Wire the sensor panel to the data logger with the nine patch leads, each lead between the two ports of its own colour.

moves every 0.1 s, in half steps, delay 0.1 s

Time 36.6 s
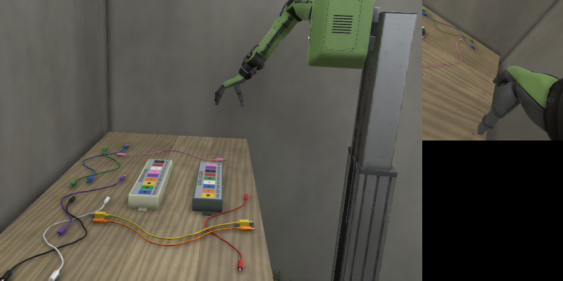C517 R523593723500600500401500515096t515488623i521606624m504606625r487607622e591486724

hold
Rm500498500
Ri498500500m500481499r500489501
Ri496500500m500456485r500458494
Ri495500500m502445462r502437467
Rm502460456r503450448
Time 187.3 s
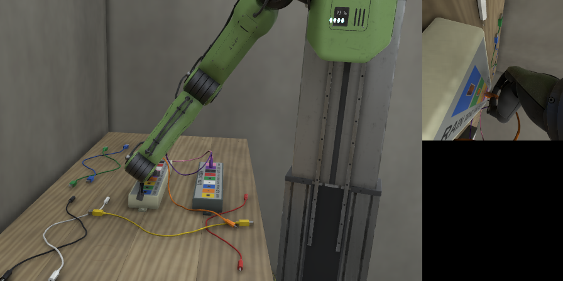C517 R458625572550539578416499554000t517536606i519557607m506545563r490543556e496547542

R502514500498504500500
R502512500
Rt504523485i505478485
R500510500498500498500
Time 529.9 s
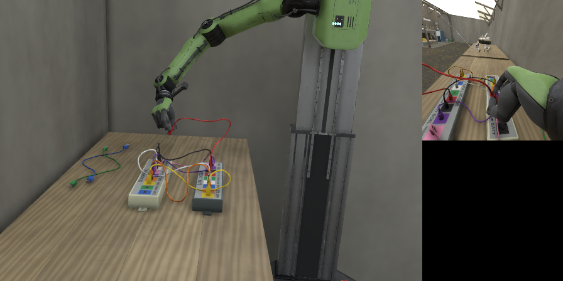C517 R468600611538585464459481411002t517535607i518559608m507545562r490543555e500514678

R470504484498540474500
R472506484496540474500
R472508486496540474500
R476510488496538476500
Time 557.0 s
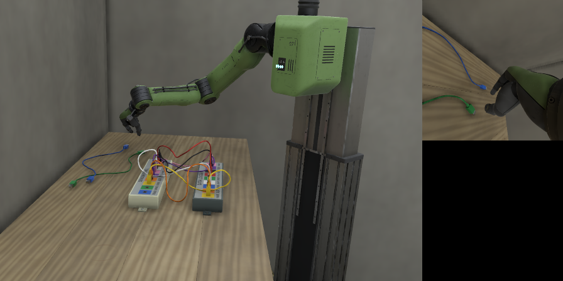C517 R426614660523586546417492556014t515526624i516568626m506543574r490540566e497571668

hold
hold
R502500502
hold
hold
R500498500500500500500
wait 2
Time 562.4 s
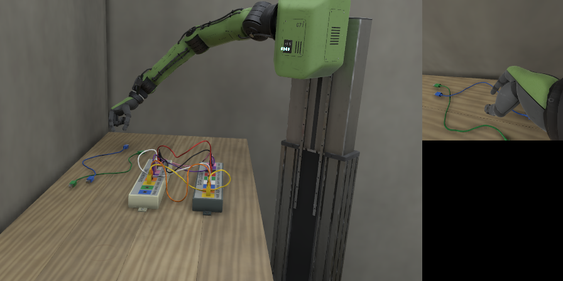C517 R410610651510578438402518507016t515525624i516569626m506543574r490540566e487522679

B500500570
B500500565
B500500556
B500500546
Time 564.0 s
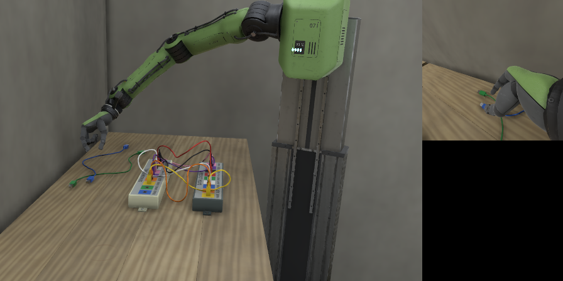C517 R403613596519575437402508480016t515525624i516569626m506543574r490540566e471529647

R502550468488516514500
R500558474490522508500
R502564482492526502500
R502558488494524498500
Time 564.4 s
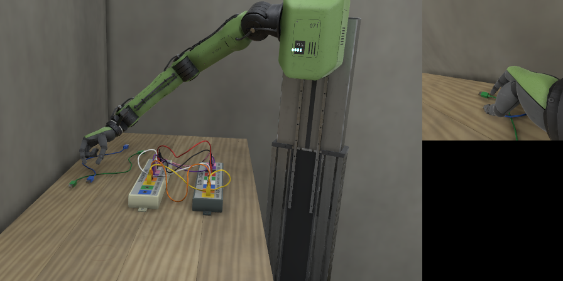C517 R402625589504570429400498493016t515525624i516569626m506543574r490540566e478546644

R502544494496520496500
R502532498498516496500
R502524500500512498500
R500518500
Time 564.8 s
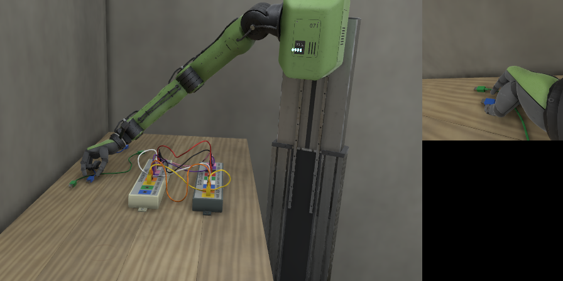C517 R403634588496569427400501507016t515525624i516569626m506543574r490540566e482555638

R500516502500504500500
R500514500500504500500
R502512500
hold
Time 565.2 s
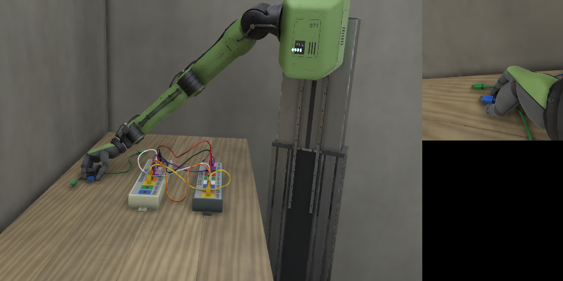C517 R402637588493569428400500510016t516525624i516568626m506543574r490540566e484558635

R502506500500500500500i499500500
R500506500t498499500
Ri498500499
Rt498504500i499495500
Rt499505500
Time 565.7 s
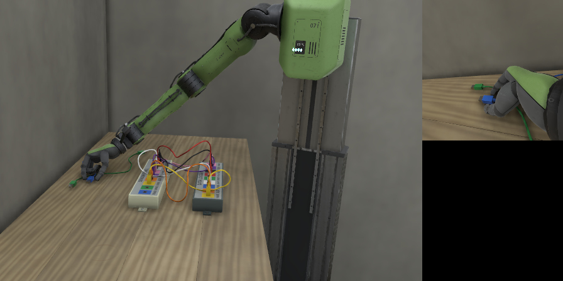C517 R402637588493568427400500510016t516525624i516568626m506543574r490540566e484559634

hold
Rt499505500i500492499
Rt499504500i500492499
Rt499504500i500492499
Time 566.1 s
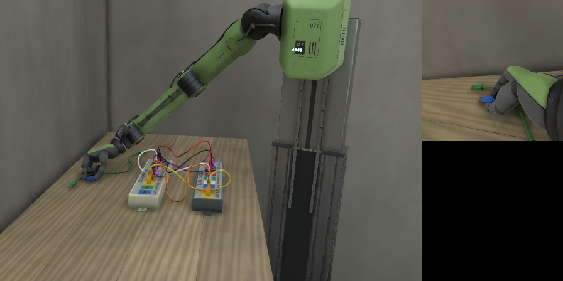C517 R402637588492568427400499510010t516529625i515566626m506543574r490540566e484559634

Rt499505500i501494500
Rt499505500
Rt499504498i501495498
Rt499510496i501490496m500500498r500501498
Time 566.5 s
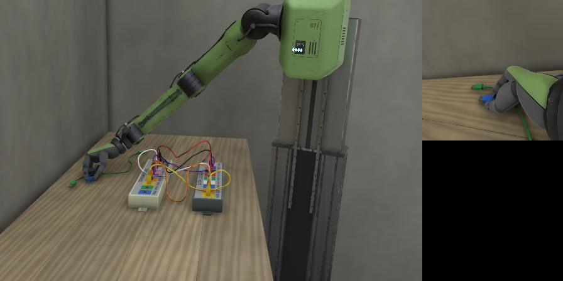C517 R402637588493568427400500510005t517532625i516560627m506543574r490540566e484559634

Rt499515495i502485494m500500497r500500497
Rm500500497r500500497
Rm500500497r500500497
Rm500500497r500500497
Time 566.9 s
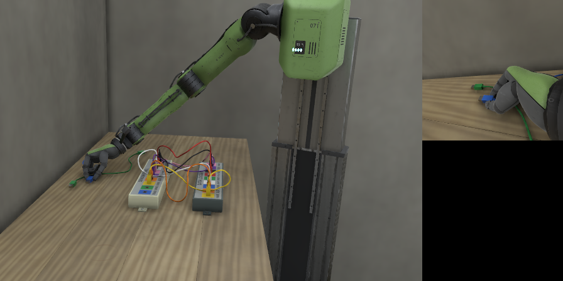C517 R402637588493568427400500510003t517533624i516559625m507543572r490540563e484559634

hold
Rm500500497r500501497
hold
R502504500t500517494i503482493m500500497r500501498
R500494502500496500500t501526489i504474488m500500497r500501498
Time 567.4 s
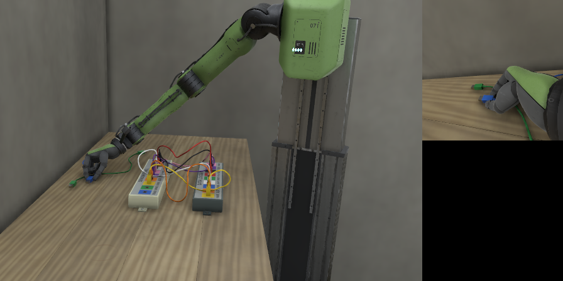C517 R402637588493568427400500510003t517533624i516559625m507544567r490541558e484559634

R498482502500492504500t502529487i505471485m500500497
R494468498502486506500t502526489i503473487m500501498
R496458496502482508500t502517494i502480492m500501498r500501499
R496452490506478510500t502513496i502485495
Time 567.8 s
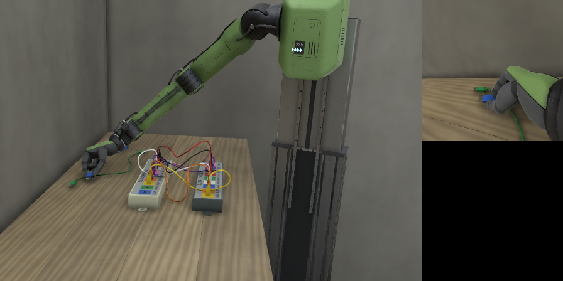C517 R402633588496569427400497502002t515534624i517559625m507544564r490542557e483557637

R498448482510474514500i502485495
R500446470514468518500
R506446462518466522500
R510452456520466524500
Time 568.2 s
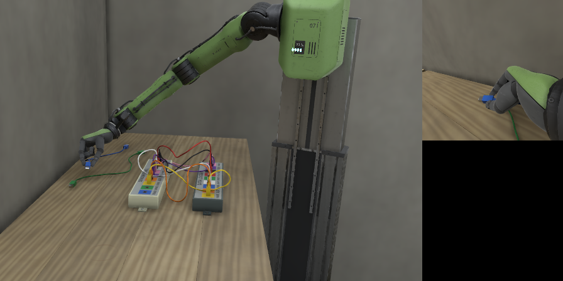C517 R401622584503575434403486480003t516533624i516559626m507545563r490543556e478548641

R514456452520468524500
R518462450522468526500
R520466450524470528500
R522470450524472528500
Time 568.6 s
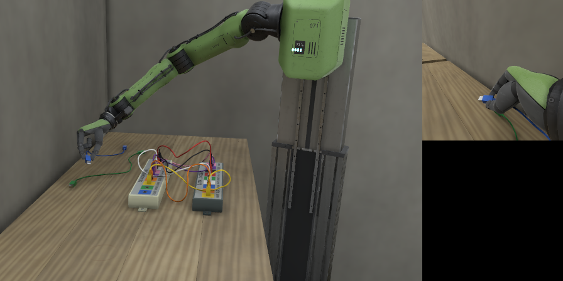C517 R404613574502586448415474454004t516533624i516559626m507545563r490543556e473539643

R526472450522472528500t502516495i502484494
R532474450522472528500t502514496i502485495
R534474450522474530500
R538474450524476532500i502486495
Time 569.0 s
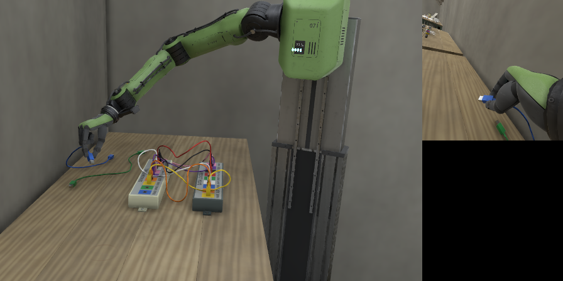C517 R410607563492593464433468433004t516533624i516559626m507545563r490543556e469531643

R542474450522476532500
R548474452522478532500t502516495i503484494
R552474454522482534500t501515495i502486495
R556472458520484534500
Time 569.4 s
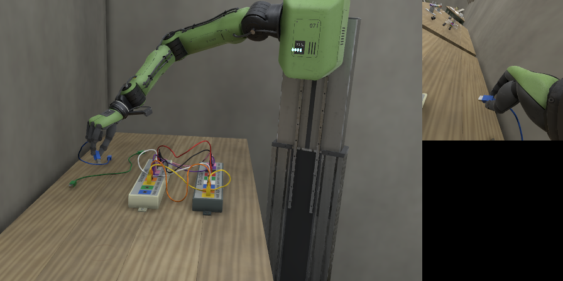C517 R418602553473594478454467418004t517533625i516559626m507545563r490543556e467527642

R560472460518486532500
R564474465516488528500
R566474469516488528500
R570474475518488528500
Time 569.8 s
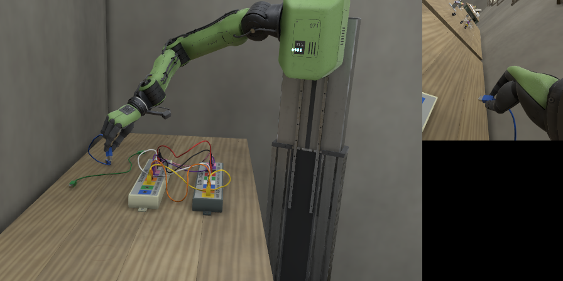C517 R431596545454588487470471409004t517533624i516559626m507545563r490543556e469533642

R576478479520488526500
R580484487524486524500
R578488495528486520500
R566494501526488516500
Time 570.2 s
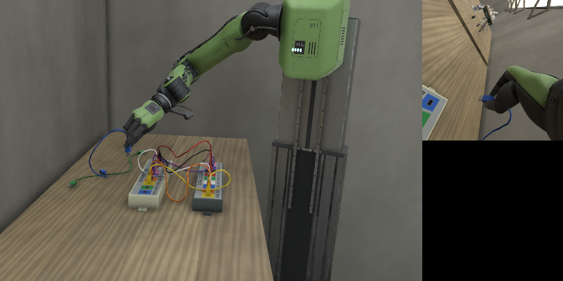C517 R447591541439579496483482403004t517533624i516559626m507545563r490543556e478549641

R552500506522488510500
R536500508516490508500
R522496508512492506500
R512498504
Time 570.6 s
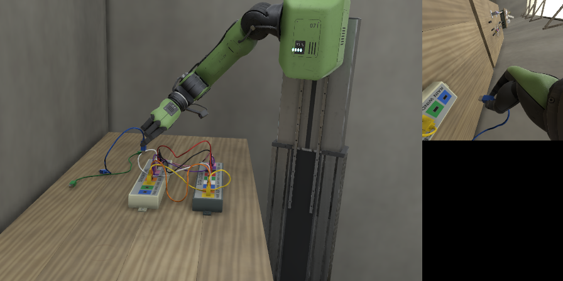C517 R457590542433574502492496400004t517533624i516559626m507545563r490543556e488560639

hold
R502500500502500500500
R500500500
hold
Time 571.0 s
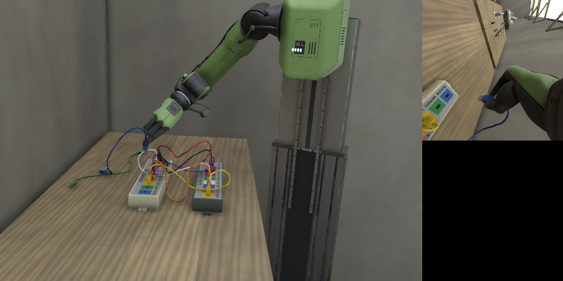C517 R458590543432574503493498400004t517533624i516559626m507545563r490543556e489562638

hold
R500508500e498506500
R500522500e498522500
R500538500e500536500
R500548500e504544500
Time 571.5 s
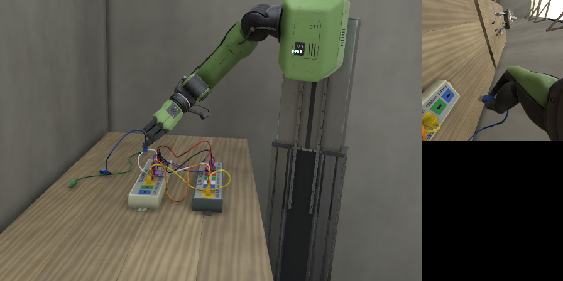C517 R457592543432574503493498400004t517533624i516559626m507545563r490543556e489564638

R500550500e504546500
R502548500e502544500
R502546500e502544500
R502544500e500544500
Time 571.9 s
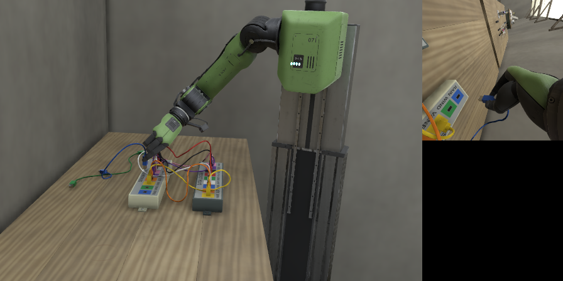C517 R457603543433574503493498400003t517533624i516559626m507545563r490543556e490574638

R500544500e500544500
R500542500e500542500
R502534500e496538500
R502520500e494526500
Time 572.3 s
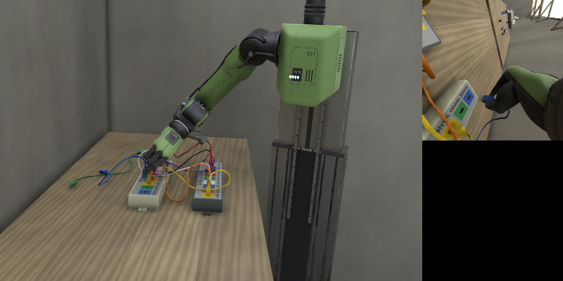C517 R457613543433574503493498400003t517533624i516559626m507545563r490543556e490584638

Re496510500
hold
hold
hold
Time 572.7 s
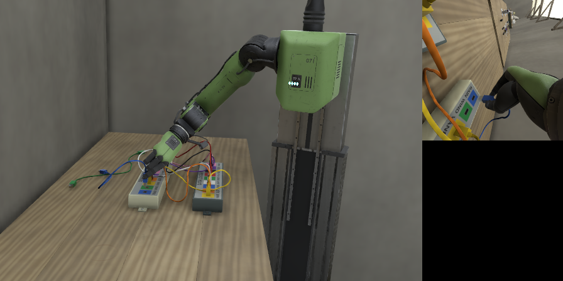C517 R458615543432574503493498400003t517533624i516559626m507545563r490543556e489587638

R500510498504500500500
R502518498508498502500
R502518498506498500500
R502516498504500500500
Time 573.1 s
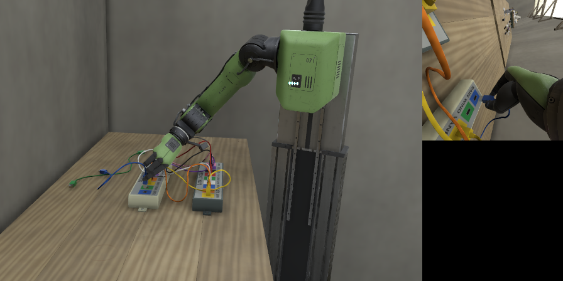C517 R458617543432573505494501400003t517533624i516559626m507545563r490543556e492590637

R500514500
R500510500
R500508500500500500500
R502508500
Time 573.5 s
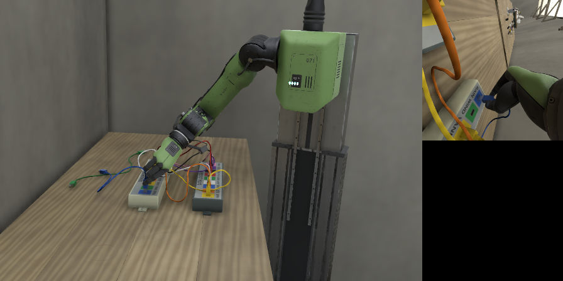C517 R458620543432573506494503400003t517533624i516559626m507545563r490543556e494592636

R502506500500500500500
hold
Rt501517494i503482493
Rt502520492i504479491
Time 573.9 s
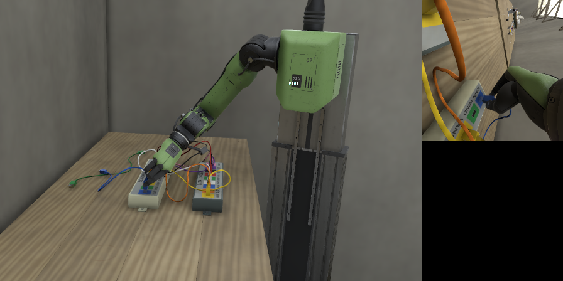C517 R458621542433574506494503400003t516533624i516559626m507545563r490543556e494592636

R498504502500502500500t502525490i505475488
R496508504502504498500t503527489i506473487
R494512506502508496500t503530487i505470485
Ri506470485
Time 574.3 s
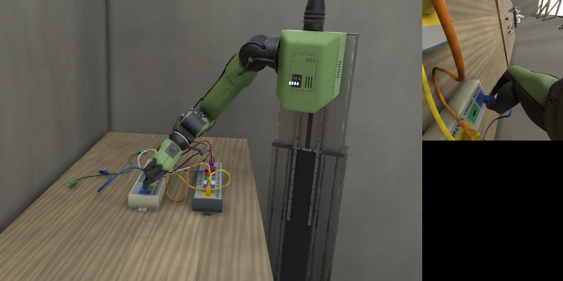C517 R458621542433574507493503400003t515534624i516559625m507545563r490543556e494592636

hold
R496508504t505530487
hold
hold
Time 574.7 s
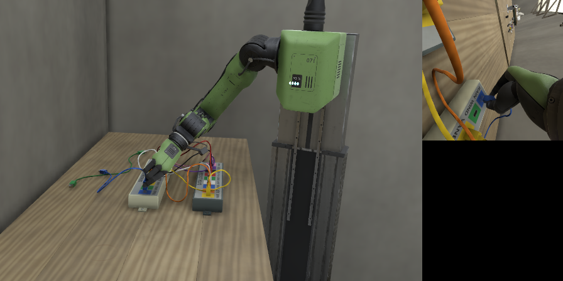C517 R458622543434575508491503400003t515534624i516558625m507545563r490543556e495593635

R496510506
R496514506
hold
hold
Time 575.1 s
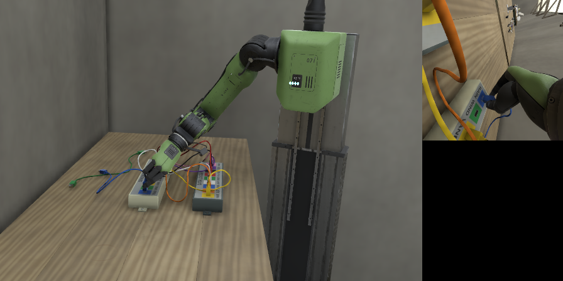C517 R457622543434575507492503400002t515534624i516559625m507545563r490543556e495593636

hold
R494516510502502498500t507538480i508462478
R492522512t507540478i509461476
R490526514i509460475
R490530516504500498500t506540478
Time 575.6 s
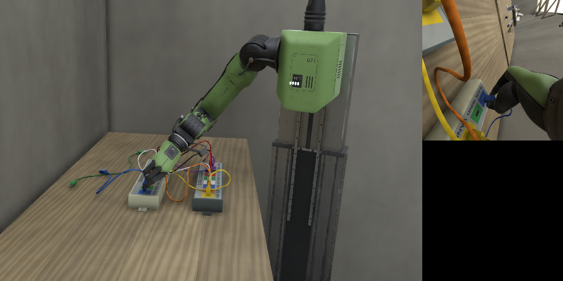C517 R457623543434575507492502400001t514536624i516560626m507545563r490543556e495592636

hold
hold
hold
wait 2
R494512506502502498500t503520492i504475491
